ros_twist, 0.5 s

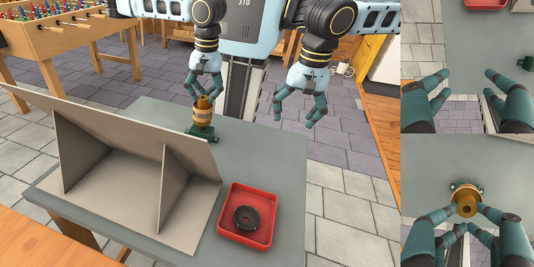R 386 36 140, -1 0 -100, 27 -96 0, 23, tips 18 -20 130, 19 19 130, -19 5 126, -19 -5 126. L 384 283 153, 1 0 -100, 10 -100 0, 56, tips 19 36 131, 19 -37 131, -19 -36 131, -19 37 131. Base. Camera 900 278 458, -70 -34 -63, -46 89 3

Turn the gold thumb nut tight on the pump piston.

right_twist: {linear: {x: 0.016, y: 0.034, z: -0.001}, angular: {x: -0.02, y: -0.01, z: -2.09}}
right_gripper: {position: 0.009}
right_thumb: {thumb_x: 0.000, thumb_y: 0.000, thumb_z: 0.000}
right_index: {index_x: 0.000, index_y: 0.000, index_z: 0.000}
right_middle: {middle_x: 0.000, middle_y: 0.000, middle_z: 0.000}
right_ring: {ring_x: 0.000, ring_y: 0.000, ring_z: 0.000}
left_twist: {linear: {x: 0.000, y: 0.000, z: 0.000}, angular: {x: 0.00, y: 0.00, z: 0.00}}
left_gripper: {position: 0.057}
left_thumb: {thumb_x: 0.000, thumb_y: 0.000, thumb_z: 0.000}
left_index: {index_x: 0.000, index_y: 0.000, index_z: 0.000}
left_middle: {middle_x: 0.000, middle_y: 0.000, middle_z: 0.000}
left_ring: {ring_x: 0.000, ring_y: 0.000, ring_z: 0.000}
cmd_vel: {linear: {x: 0.000, y: 0.000}, angular: {z: 0.000}}
